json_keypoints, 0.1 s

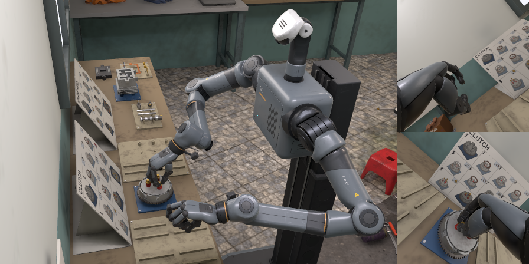R 514 -19 92, 6 2 -100, 100 6 6, 3, tips 16 37 122, 24 54 125, 6 59 125, -14 42 56. L 529 307 198, 64 -12 -76, -74 14 -66, 13, tips 17 -26 108, 26 -67 110, 6 -44 75, -13 -40 67. Base. Camera 731 1221 1154, -23 -80 -55, -97 25 4
{"right": {"points": [507.6, -21.7, 212.2, 502.7, -19.9, 91.8, 526.1, -18.6, 93.1], "thumb": [16.0, 36.9, 122.5], "index": [24.1, 54.2, 124.8], "middle": [5.6, 59.4, 124.9], "ring": [-13.5, 42.5, 56.3]}, "left": {"points": [451.8, 321.7, 288.3, 516.7, 309.2, 186.8, 541.4, 304.6, 208.6], "thumb": [17.2, -25.7, 108.0], "index": [25.8, -67.0, 109.5], "middle": [5.6, -43.8, 75.0], "ring": [-13.1, -40.1, 66.7]}, "base": [0.0, 0.0, 0.000]}

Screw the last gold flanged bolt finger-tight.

{"right": {"points": [508.2, -19.7, 211.2, 504.3, -17.9, 90.8, 524.0, -21.4, 91.8], "thumb": [21.0, 61.1, 111.6], "index": [23.2, 39.4, 118.7], "middle": [5.6, 45.0, 117.7], "ring": [-13.3, 41.7, 56.8]}, "left": {"points": [451.3, 321.3, 288.6, 516.3, 308.7, 187.2, 541.0, 304.2, 209.0], "thumb": [17.2, -25.8, 108.0], "index": [26.0, -67.1, 109.5], "middle": [5.6, -43.8, 75.1], "ring": [-13.3, -40.1, 65.9]}}
